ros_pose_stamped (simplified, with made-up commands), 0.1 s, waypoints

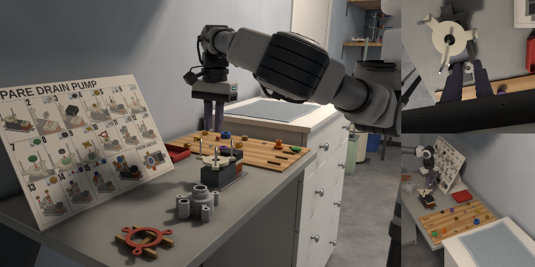R 632 -22 143, 1 0 -100, 95 -30 1, 18. Base. Camera 419 858 363, 26 -93 -26, -96 -27 1
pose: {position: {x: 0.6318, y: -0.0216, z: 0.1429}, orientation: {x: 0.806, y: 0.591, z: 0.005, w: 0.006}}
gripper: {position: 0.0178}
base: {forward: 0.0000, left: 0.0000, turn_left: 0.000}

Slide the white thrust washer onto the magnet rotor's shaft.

pose: {position: {x: 0.6150, y: 0.0167, z: 0.1163}, orientation: {x: 0.806, y: 0.592, z: 0.001, w: 0.003}}
gripper: {position: 0.0095}
base: {forward: -0.0004, left: -0.0001, turn_left: 0.000}
